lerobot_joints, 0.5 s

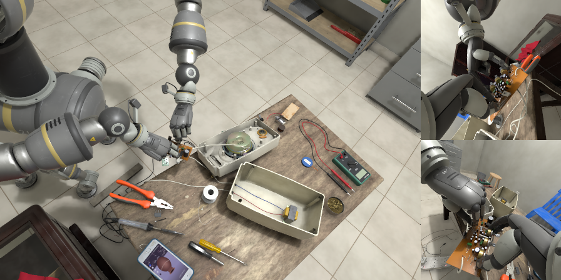R joints 26 43 -21 125 12 -59 61, 567 -201 134, 6 27 -96, 98 -21 0, 59, tips 12 5 105, 21 77 105, 6 75 106, -8 36 48, -18 34 43. L joints 105 15 -115 84 -6 5 55, 607 -156 129, 21 -40 -89, 16 91 -37, 0, tips 13 -32 104, 14 -44 106, 5 -38 52, -8 -36 47, -19 -35 43. Torso joints 100. Camera 669 -588 853, 4 53 -85, 98 13 12
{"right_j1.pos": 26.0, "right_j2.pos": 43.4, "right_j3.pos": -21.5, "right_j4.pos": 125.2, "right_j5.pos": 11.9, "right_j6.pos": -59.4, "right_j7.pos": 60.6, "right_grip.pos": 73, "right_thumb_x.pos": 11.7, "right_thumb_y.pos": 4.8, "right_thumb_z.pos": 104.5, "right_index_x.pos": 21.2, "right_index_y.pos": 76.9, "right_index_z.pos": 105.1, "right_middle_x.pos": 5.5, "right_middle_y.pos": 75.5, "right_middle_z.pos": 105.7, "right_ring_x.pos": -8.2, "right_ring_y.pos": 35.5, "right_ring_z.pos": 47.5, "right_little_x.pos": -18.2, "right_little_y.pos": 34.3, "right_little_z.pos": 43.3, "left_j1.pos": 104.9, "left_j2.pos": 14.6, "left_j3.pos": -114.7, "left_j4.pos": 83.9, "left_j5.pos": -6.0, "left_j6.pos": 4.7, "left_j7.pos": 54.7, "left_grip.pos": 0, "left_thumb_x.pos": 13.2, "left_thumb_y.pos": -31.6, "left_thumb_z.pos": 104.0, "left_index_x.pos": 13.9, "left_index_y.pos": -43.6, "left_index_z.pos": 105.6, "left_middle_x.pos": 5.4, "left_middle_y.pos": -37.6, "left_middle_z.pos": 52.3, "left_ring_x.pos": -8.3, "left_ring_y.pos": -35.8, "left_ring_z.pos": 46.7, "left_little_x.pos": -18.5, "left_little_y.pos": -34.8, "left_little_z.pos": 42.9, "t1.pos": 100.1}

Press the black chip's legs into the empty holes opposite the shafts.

{"right_j1.pos": 25.9, "right_j2.pos": 43.4, "right_j3.pos": -21.4, "right_j4.pos": 125.3, "right_j5.pos": 11.9, "right_j6.pos": -59.4, "right_j7.pos": 60.6, "right_grip.pos": 54, "right_thumb_x.pos": 15.1, "right_thumb_y.pos": 38.1, "right_thumb_z.pos": 98.4, "right_index_x.pos": 19.3, "right_index_y.pos": 59.8, "right_index_z.pos": 104.5, "right_middle_x.pos": 5.2, "right_middle_y.pos": 58.8, "right_middle_z.pos": 102.7, "right_ring_x.pos": -8.2, "right_ring_y.pos": 35.2, "right_ring_z.pos": 47.7, "right_little_x.pos": -18.0, "right_little_y.pos": 34.4, "right_little_z.pos": 43.5, "left_j1.pos": 104.6, "left_j2.pos": 14.4, "left_j3.pos": -114.6, "left_j4.pos": 83.4, "left_j5.pos": -6.0, "left_j6.pos": 4.9, "left_j7.pos": 54.5, "left_grip.pos": 0, "left_thumb_x.pos": 15.4, "left_thumb_y.pos": -42.6, "left_thumb_z.pos": 100.0, "left_index_x.pos": 15.7, "left_index_y.pos": -31.7, "left_index_z.pos": 100.9, "left_middle_x.pos": 5.4, "left_middle_y.pos": -37.6, "left_middle_z.pos": 52.2, "left_ring_x.pos": -8.4, "left_ring_y.pos": -35.0, "left_ring_z.pos": 47.1, "left_little_x.pos": -18.2, "left_little_y.pos": -34.8, "left_little_z.pos": 43.1, "t1.pos": 100.1}
